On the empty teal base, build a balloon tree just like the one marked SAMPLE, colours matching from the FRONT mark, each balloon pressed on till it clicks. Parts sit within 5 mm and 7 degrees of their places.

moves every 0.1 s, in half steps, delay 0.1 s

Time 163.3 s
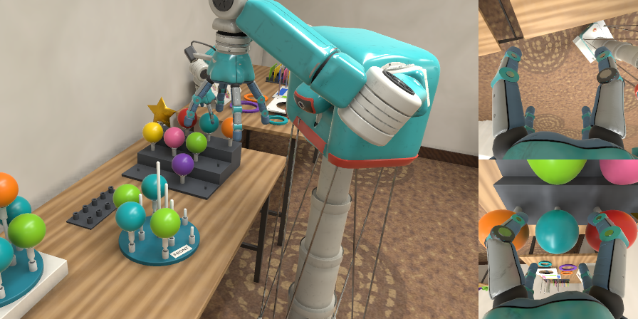C525 R477654682514593535459474587111t500438623i562500623m500562623r438500623e524559680 L498569438500600500475500597126t500573623i573500623m500427623r427500623e555547407

R511546517i496500500m500495500r505500500
R509542516i496500500m500495500r505500500
R508534513i496500500m500495500r505500500
R507524511t500501500i496500500m500495500r505500500
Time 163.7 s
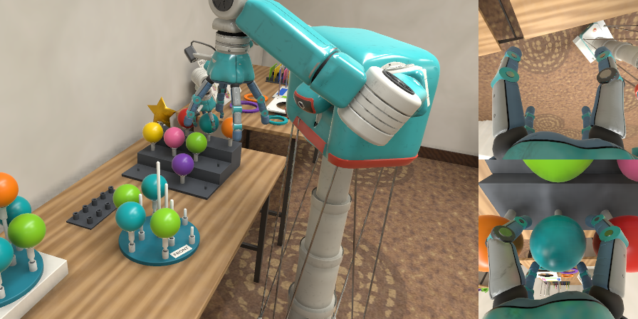C525 R479663686514593535459474588101t500443623i558500623m500557623r443500623e523563680 L498569438500600500475500597126t500573623i573500623m500427623r427500623e555547407

R504512506t500502500i496500500m500495500r505500500
Rt500503500i496500500m500495500r505500500
Rt500504500i495500500m500495500r505500500
Rt500504500i495500500m500495500r505500500
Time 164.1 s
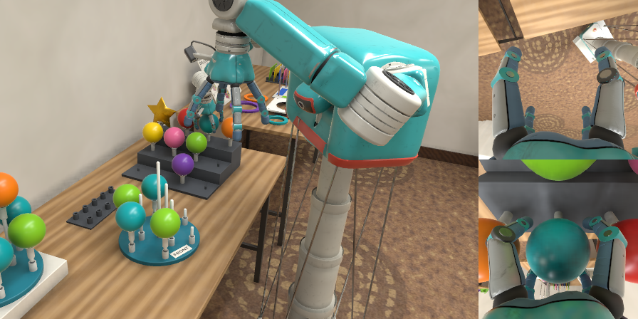C525 R479665687514593535459474587093t500445623i554500623m500551623r449500623e523565680 L498569438500600500475500597126t500573623i573500623m500427623r427500623e555547407

Rt500504500i495500500m500495500r505500500
Rt500503500i495500500m500495500r505500500
Rt500503500i500500499m500495500r501500500
Rt500500501i498500500m500498500r502500500
R502496501t500506500i490500499m500490499r510500499
R502484501t500512500i481500499m500482498r519500498
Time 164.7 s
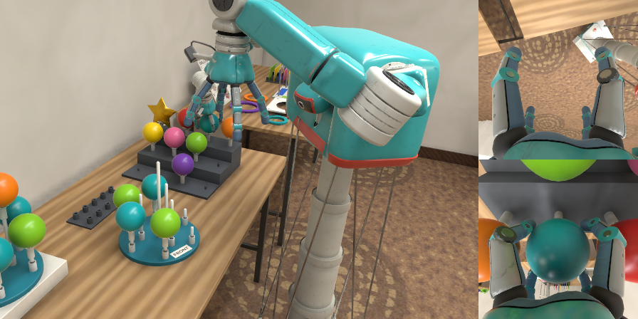C525 R479665687514593535459474587085t500449623i550500623m500547623r452500623e523565680 L498569438500600500475500597126t500573623i573500623m500427623r427500623e555547407

R501468498t500515498i477500497m500478496r523500496
R503450492
R504438482501504498500
R507436456501512498500t500514499
